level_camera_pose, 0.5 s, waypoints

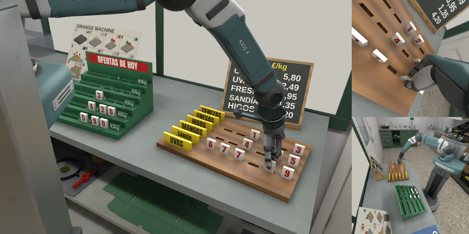R 294 520 648, -5 91 -42, 62 36 70, 0, tips 15 36 124, 16 58 126, 6 44 71. Base. Camera 567, 1 49 87, 100 -2 0
R573630412495591458562536570000t500500500i500500500m500500500 B500500500

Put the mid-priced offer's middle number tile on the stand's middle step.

R571627414496591458561536571000t500508498i501491498m500500496
